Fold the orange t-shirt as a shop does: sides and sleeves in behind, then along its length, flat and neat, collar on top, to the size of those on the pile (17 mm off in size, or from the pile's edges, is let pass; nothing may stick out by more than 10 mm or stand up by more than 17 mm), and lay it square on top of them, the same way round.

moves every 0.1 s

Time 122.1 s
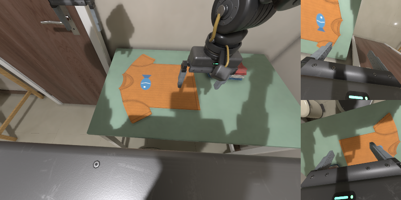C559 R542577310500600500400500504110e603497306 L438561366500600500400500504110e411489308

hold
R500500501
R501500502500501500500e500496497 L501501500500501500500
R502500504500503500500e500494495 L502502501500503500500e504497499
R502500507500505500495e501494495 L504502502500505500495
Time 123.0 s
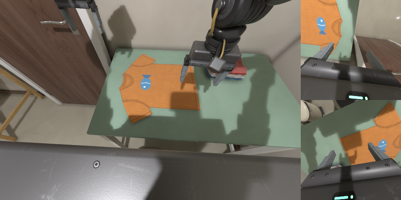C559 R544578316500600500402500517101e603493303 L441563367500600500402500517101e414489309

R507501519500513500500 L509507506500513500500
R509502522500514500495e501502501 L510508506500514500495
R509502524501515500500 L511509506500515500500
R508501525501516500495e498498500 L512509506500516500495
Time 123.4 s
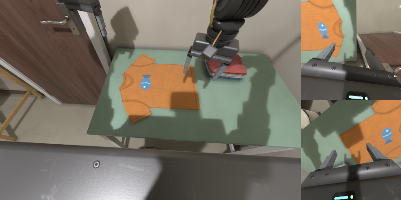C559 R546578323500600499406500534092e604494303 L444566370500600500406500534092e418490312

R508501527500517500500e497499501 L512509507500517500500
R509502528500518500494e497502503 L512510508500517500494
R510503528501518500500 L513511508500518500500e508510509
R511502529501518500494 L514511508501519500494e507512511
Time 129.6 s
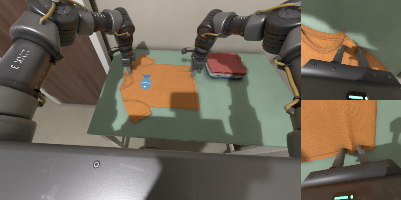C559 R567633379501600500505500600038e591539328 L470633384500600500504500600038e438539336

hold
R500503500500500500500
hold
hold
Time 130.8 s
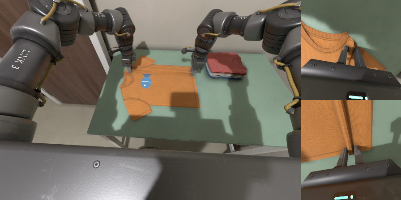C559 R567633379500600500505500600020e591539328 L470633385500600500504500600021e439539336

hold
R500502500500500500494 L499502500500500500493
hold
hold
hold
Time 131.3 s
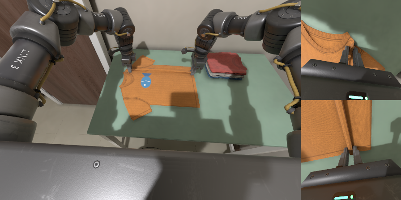C559 R567633379500600500505500600014e591539328 L470633384500600500504500600014e438539336

R500502500500500500495 L500502500499500500495
hold
L500502500500500500500
hold
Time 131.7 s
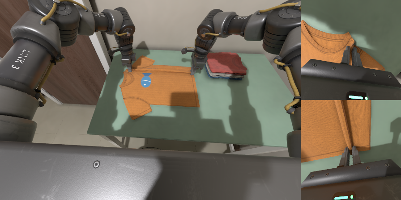C559 R567633379500600501505499600010e591539328 L470633384500600500504500600008e439539336

R500502500499500500496 L499502501500500500497
hold
hold
L500502500
hold
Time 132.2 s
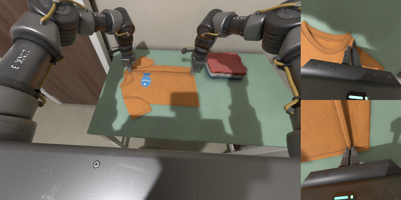C559 R567633379500600500505500600004e591539328 L470633385500600500504500600004e438539336

L500502500500500500490
hold
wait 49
R500501500 L500501500
R500499500 L500499500
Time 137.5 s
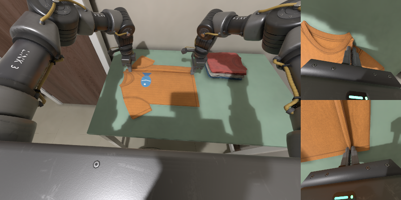C559 R567633379500600500505500600004e591539328 L470633384500600500504500600004e438539336

R501496500501499500500 L500496501
R501493500 L499492501501500500500
R500488500501500500500 L500488500
R499486500501500500500 L500486500502500500500
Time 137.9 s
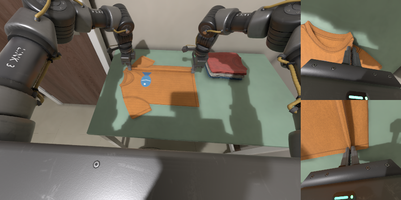C559 R567629379500600501504499600004e592537327 L470629384500600501504499600004e437537335

R500484501502500500500 L500484502502500500500
R500482502502500500500 L500482502502500500500
R500479503503500500500 L500479502502500500500
R500478503503500500500 L500478503503500500500
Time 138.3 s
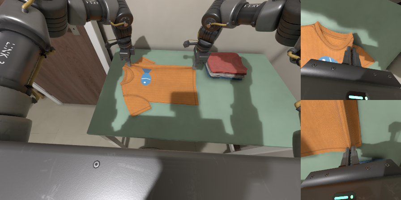C559 R567622380500600505504495600004e594532325 L470622385500600505504495600004e436532334

R501475504503500500500 L500476504503500500500
R500474505503500500500 L500475504503500500500
R500473506504500500500 L500473505504500500500e497480495
R500472507505500500500 L500472507505500500500e497479494
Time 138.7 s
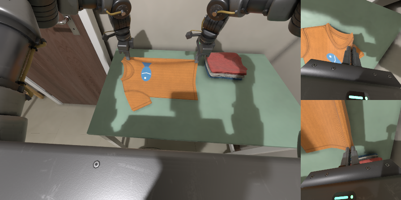C559 R567611382500599510504490599004e595525323 L470611388500599510504490599004e434525333

R501471509505500499500 L500471508506500499500
R501470511506500499500 L501470510506500499500
R500470512506500500500 L501469512505500500500
R500469513506500500500 L501469513506500500500
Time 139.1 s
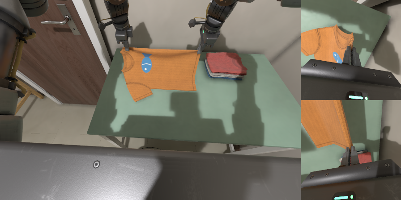C559 R567598387501598518504482598004e595518321 L470598392501598518504482598004e434518330

R501469514506500500500 L501469513506500500500
R501468514506500499500 L500468514506500500500
R501468515506500499500 L500469515506500500500
R501470515506500500500 L501470515506500500500
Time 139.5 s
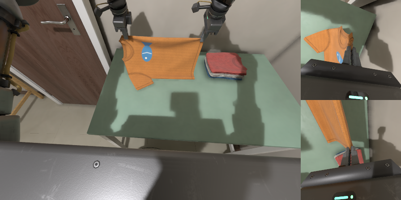C559 R568585393501596527504473596004e593512319 L470586398501597526504474596004e436512328

R501470516506500500500 L501470515506500500500
R501470516506500500500 L501469515507500500500
R501470515506500499500 L500471515506499499500
R500472514506500499500 L500472515506500499500
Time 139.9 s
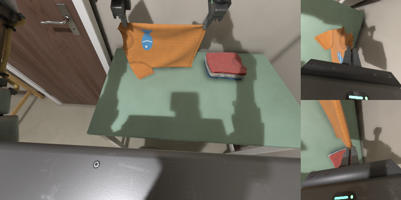C559 R568574399501594534504466594004e589507318 L470574404501594534504466594004e439507326

R500473515505500499500 L501473515506500500500
R501475515505500500500 L501474515506500500500
R502476515505501500500 L501475515505500500500
R501476515505500500500 L501477514505500500500
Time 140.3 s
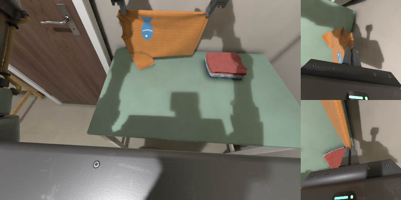C559 R568562406502591541504459591004e584504317 L471562411502591541504459591004e444505325

R501478514505500499500 L501478513505500500500
R500480513504500499500 L500480513504500500500e516498497
R501482512504500500500 L500481513504500500500
R500484511504500500500 L501483511504500500500
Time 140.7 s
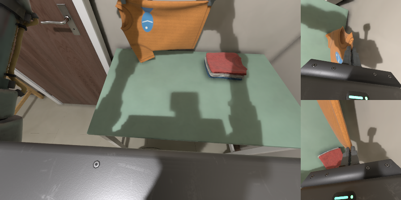C559 R569554412502589546504454588004e578503318 L471554416502589546504454588004e451504324

R501486510 L501486510
R500488509502500500500 L500488509502500500500
R500491508502500500500 L500491507503500500500
R501492506502500500500 L500493506
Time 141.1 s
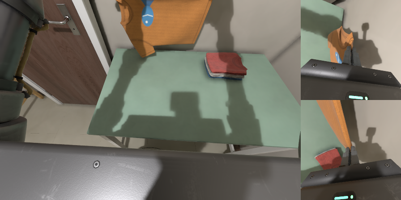C559 R569550415502587549504451587004e572505319 L471550419502587549504451587004e456506324

R500494503502500499500 L500494503
R501496502 L500496502501500500500
R501498501
hold
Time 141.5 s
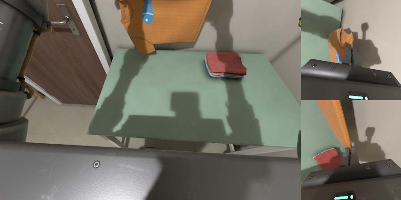C559 R569549416502587550504450587004e570505319 L471548420502586550504450586004e457507324

hold
L500499500
hold
hold
